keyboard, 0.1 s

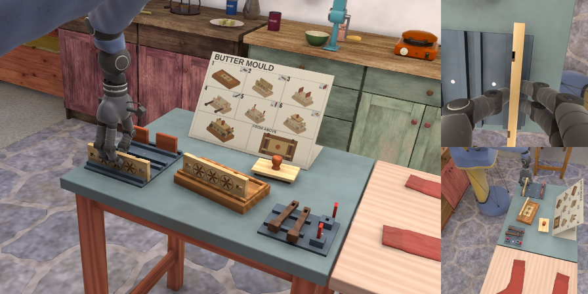R -236 593 1081, 0 100 0, -44 0 -90, 8, tips 0 -16 176, 15 14 178, -15 14 178. Base. Camera 652, 3 45 89, 100 -7 0

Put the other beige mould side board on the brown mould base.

> r3 x8
